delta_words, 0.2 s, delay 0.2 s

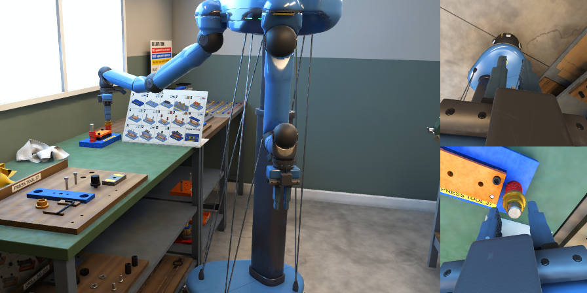R -581 404 2193, 0 100 1, -30 0 95, 39. L 201 497 1238, 0 100 -1, -99 0 -11, 21. Base. Camera 1376, 0 24 97, 100 -2 0

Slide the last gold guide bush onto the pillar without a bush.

R right 6 up 23 near 52 tipleft 1 open 4 L right 0 B500500500
